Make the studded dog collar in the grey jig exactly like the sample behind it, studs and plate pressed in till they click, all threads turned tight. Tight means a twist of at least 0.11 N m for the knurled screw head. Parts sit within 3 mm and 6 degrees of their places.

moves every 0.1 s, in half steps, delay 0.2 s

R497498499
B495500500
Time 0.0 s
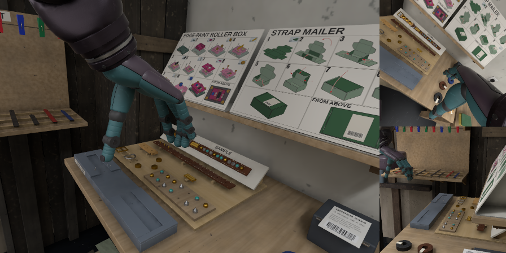C518 R482533326500600500572500570096t515488623i521606624m504606625r487607622l472604602e432427363

B482501500
B466502500
B456503500
B457502500
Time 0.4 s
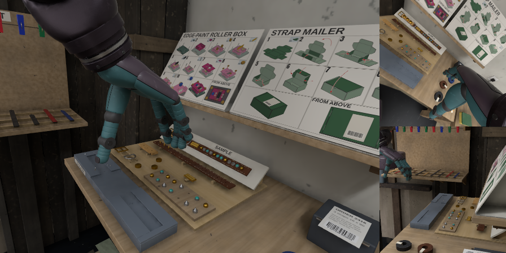C518 R480534324499600500571501570096t515488623i521606624m504606625r487607622l472604602e429426361

B469502500
B486501500
R508504509
hold
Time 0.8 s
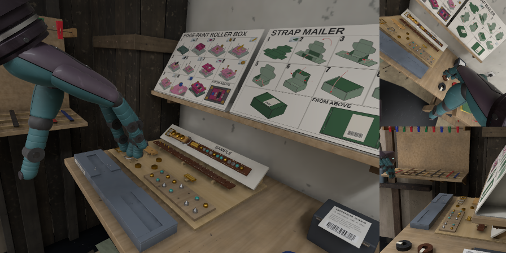C518 R466533312500600500572500570096t515488623i521606624m504606625r487607622l472604602e417426350

hold
hold
hold
hold
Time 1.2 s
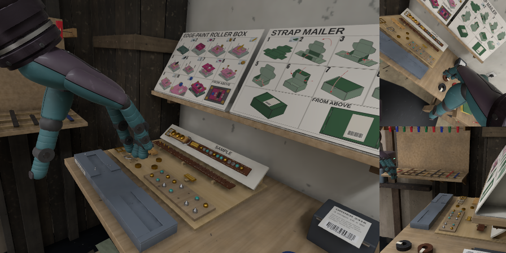C518 R468534314500600500571500570096t515488623i521606624m504606625r487607622l472604602e417427350

hold
hold
Rm500499500
Ri498500500m500485500r500492501l500499501
Ri496500500m500453485r500462496l502480507
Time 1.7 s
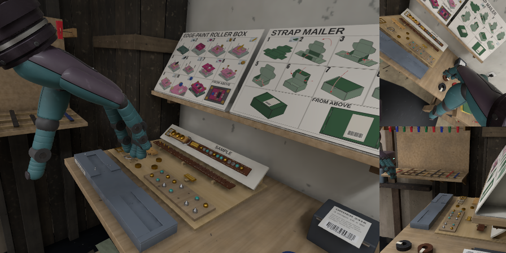C518 R467533313500600500572500570096t515488623i521606624m504606625r487607622l472604602e416427350

Ri495500500m501446465r502438471l505448498
Rm502461454r503449450l507439471
Ri498500500m502484466r503477453l505462452
Rl502489465
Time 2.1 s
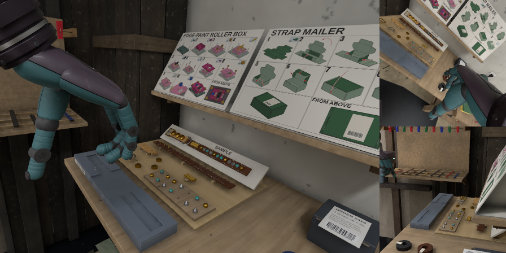C518 R467533313500600500572500570076t515488623i517605624m505552599r488551604l475563606e416427350

Rr500500492l500501484
hold
R499496510t500511501i500489501r500500499l500500497
R501490531i500489502
